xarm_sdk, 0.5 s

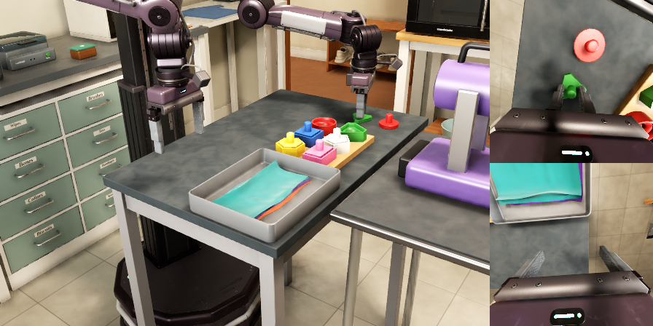R 417 -196 136, 0 0 -100, 26 -97 0, 110. L 401 401 28, 0 0 -100, 50 -86 0, 28. Base. Camera 1307 -673 570, -72 52 -45, 60 80 -5
right.set_servo_cartesian([417.2, -196.1, 135.5, -180.0, 0.1, 14.8])
right.set_gripper_position(847)
left.set_servo_cartesian([401.1, 401.2, 27.5, -179.9, 0.2, 30.3])
left.set_gripper_position(216)
base.move(0.0, 0.0, 0.0)

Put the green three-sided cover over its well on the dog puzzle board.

right.set_servo_cartesian([417.2, -196.2, 135.5, -179.9, 0.1, 14.8])
left.set_servo_cartesian([401.8, 401.0, 27.2, -179.9, 0.3, 30.3])
left.set_gripper_position(170)
